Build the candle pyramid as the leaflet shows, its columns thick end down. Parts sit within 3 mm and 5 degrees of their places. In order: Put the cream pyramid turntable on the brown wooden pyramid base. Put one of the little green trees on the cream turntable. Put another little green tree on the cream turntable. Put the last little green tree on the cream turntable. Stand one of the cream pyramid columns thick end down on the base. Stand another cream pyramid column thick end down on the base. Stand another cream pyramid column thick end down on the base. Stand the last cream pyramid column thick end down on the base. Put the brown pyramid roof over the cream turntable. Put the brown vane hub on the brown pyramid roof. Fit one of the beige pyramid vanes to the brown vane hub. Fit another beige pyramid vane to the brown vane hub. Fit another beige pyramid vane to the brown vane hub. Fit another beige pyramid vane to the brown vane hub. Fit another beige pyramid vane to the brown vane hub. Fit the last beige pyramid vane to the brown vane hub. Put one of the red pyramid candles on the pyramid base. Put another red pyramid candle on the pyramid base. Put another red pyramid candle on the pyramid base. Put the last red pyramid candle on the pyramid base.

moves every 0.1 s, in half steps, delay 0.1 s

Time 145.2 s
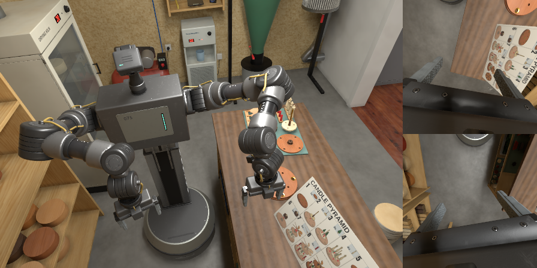C545 R432705350500600500590500543110e374624372 L536705364500600500598500519110e550626422

L506504500 B500500555
L505502504 B500500564
L503498505 B500500570
L500496506 B500500576
B499500579
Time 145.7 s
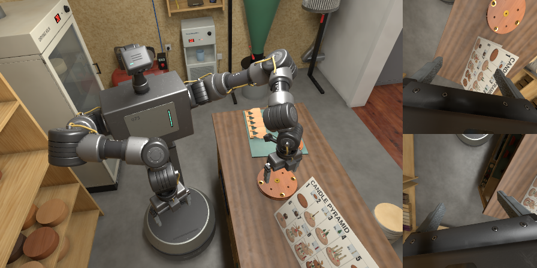C545 R461706356500600500579500562110e396624365 L559706393500600500592500539110e559626450

R500500500 B499500579
B500500575
B501500571
B500500563
L497498497 B500500555
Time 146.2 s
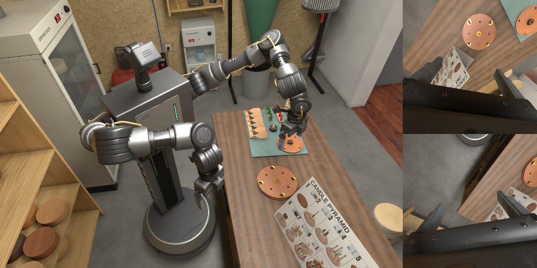C545 R493706372500600500559500581110e429624364 L578706434500600500578500563110e562626490

B500500543
R496498499 L497498497 B500500530
R497500497 B500500516
R496500494 L498500493
hold
